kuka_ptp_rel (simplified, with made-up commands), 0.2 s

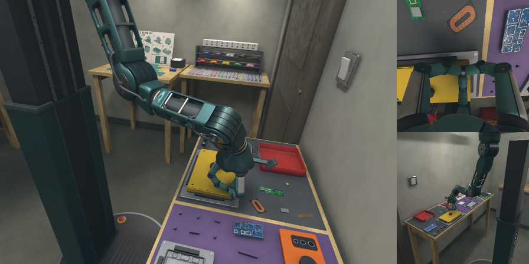R joints 22 16 73 39 -81 98, 478 -86 871, 0 0 -100, -56 -83 0, 11, tips 0 -13 135, 12 7 136, -12 7 136. Torso joints 829. Base. Camera 463 -559 1305, -16 86 -48, 98 21 6

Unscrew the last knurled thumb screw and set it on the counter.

PTP_REL {A1 -0.41, A2 6.23, A3 -9.91, A4 -1.81, A5 -12.20, A6 -20.74}
GRIP(0.0)
